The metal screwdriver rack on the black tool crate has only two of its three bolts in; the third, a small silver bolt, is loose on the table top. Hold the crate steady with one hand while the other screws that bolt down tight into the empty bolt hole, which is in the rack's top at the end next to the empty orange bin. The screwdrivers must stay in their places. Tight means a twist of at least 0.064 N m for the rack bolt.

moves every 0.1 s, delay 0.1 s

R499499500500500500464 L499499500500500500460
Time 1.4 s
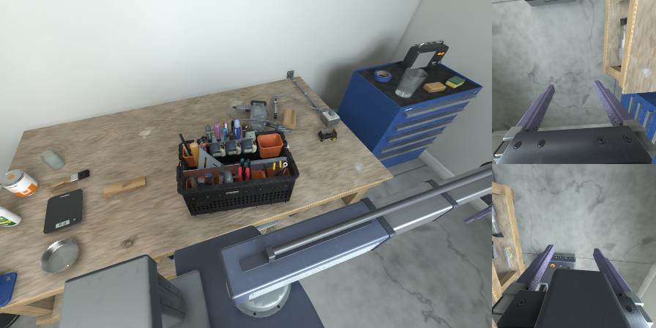C551 R708676262500600500533500406080e684613254 L680676343500600500467500594080e656613334

R498499506500499500500 L495499506500501501500
R495499515500496500500 L489499515499504502500
R491499528500493500500 L480499529499507503500
R487499539500490500500 L471498540499511504500
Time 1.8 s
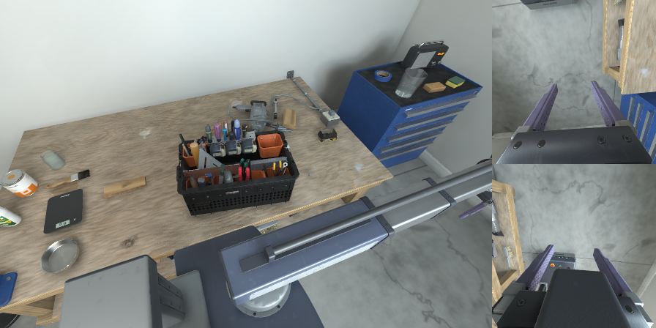C551 R707676266500600500536500407075e684613256 L678676346498600499470500595062e655613337

R484499546500489500500 L464498549499512506500
R483499548500488500500 L461498552499513506500
R482499548500488500500 L459497553499513506500
R480499548501487500500 L457497553499514506500
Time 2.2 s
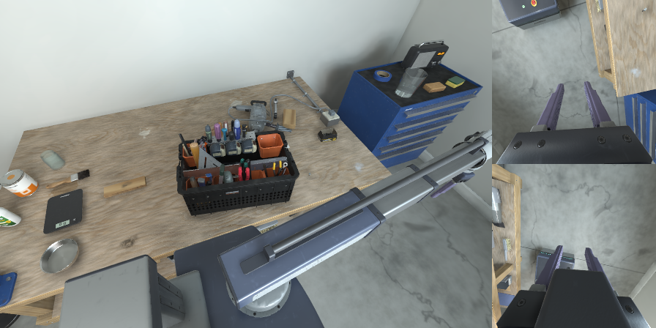C551 R702676283500600499549500413044e680613270 L665675364491600499485500599040e649613352

R478499548501488500500 L456497553500513507500
R477499547501488500500 L455496553500513507500
R476499546500488500500 L455496552501513507500
R475499544500488500500 L453496553501513506500
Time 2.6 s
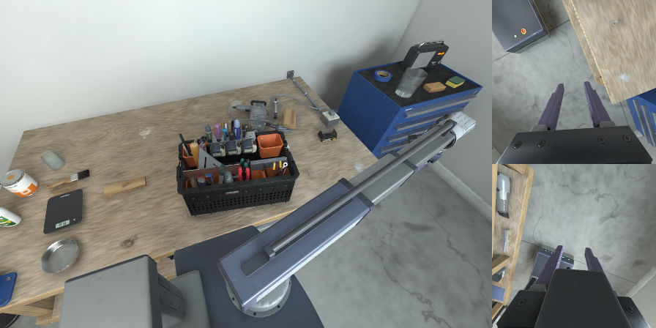C551 R694676301500600500563500422044e673613286 L648675385483598500503501600040e639613369

R473499545500488500500 L452495553501513506500
R473499544500488500500 L451495553501513506500
R471499544501488500500 L451495553502513507500
R470499542501488500500 L450494553503513507500
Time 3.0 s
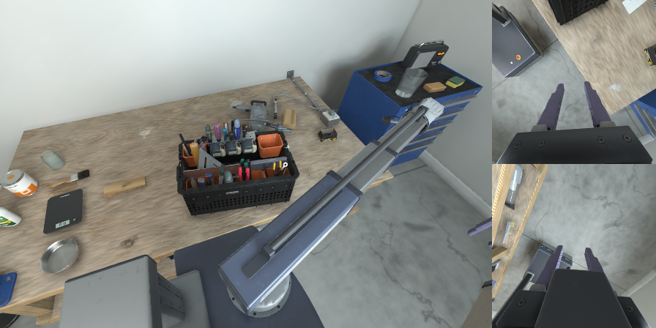C551 R684676319500600499575500433044e665613302 L630674406475597504520501598040e627613384

R469498542501488500500 L449494552503513506500
R468498541500488500500 L449494551502513506500
R467499540500488500500 L448494552503513506500
R465499539500488500500 L449493552503513506500
